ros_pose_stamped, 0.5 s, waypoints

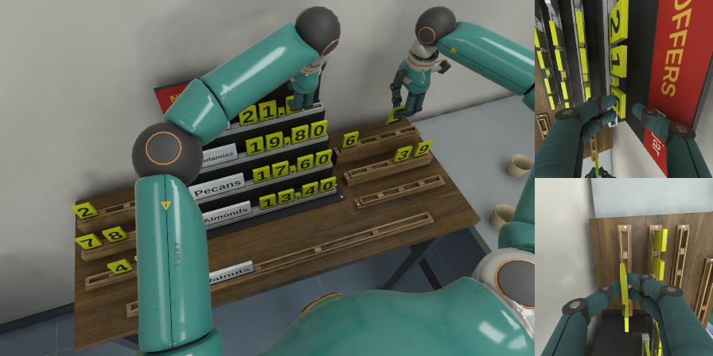R 561 -364 162, 5 -1 -100, -100 0 -5, 3, tips 0 -10 145, 12 10 147, -12 10 146. L 600 -92 266, 42 -2 -91, 91 -5 42, 21, tips 0 20 146, 12 -18 146, -12 -17 146. Base. Camera 56 124 803, 54 -14 -83, -31 -95 -4
right_pose: {position: {x: 0.5612, y: -0.3642, z: 0.1622}, orientation: {x: -0.707, y: 0.707, z: -0.023, w: 0.014}}
right_gripper: {position: 0.0027}
right_thumb: {thumb_x: 0.0000, thumb_y: -0.0098, thumb_z: 0.1453}
right_index: {index_x: 0.0115, index_y: 0.0097, index_z: 0.1466}
right_middle: {middle_x: -0.0115, middle_y: 0.0103, middle_z: 0.1465}
left_pose: {position: {x: 0.6000, y: -0.0921, z: 0.2664}, orientation: {x: 0.708, y: 0.673, z: 0.149, w: 0.155}}
left_gripper: {position: 0.0207}
left_thumb: {thumb_x: 0.0000, thumb_y: 0.0201, thumb_z: 0.1456}
left_index: {index_x: 0.0115, index_y: -0.0180, index_z: 0.1460}
left_middle: {middle_x: -0.0115, middle_y: -0.0174, middle_z: 0.1463}
base: {forward: 0.0000, left: 0.0000, turn_left: 0.000}

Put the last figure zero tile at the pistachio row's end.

right_pose: {position: {x: 0.5574, y: -0.3105, z: 0.2022}, orientation: {x: -0.706, y: 0.706, z: -0.039, w: 0.035}}
right_gripper: {position: 0.0000}
right_thumb: {thumb_x: 0.0000, thumb_y: 0.0051, thumb_z: 0.1381}
right_index: {index_x: 0.0115, index_y: -0.0018, index_z: 0.1412}
right_middle: {middle_x: -0.0115, middle_y: -0.0011, middle_z: 0.1420}
left_pose: {position: {x: 0.5578, y: 0.0055, z: 0.2664}, orientation: {x: 0.712, y: 0.683, z: 0.113, w: 0.119}}
left_gripper: {position: 0.0218}
left_thumb: {thumb_x: 0.0000, thumb_y: 0.0207, thumb_z: 0.1455}
left_index: {index_x: 0.0115, index_y: -0.0189, index_z: 0.1459}
left_middle: {middle_x: -0.0115, middle_y: -0.0181, middle_z: 0.1465}
base: {forward: -0.0008, left: 0.0003, turn_left: -0.001}
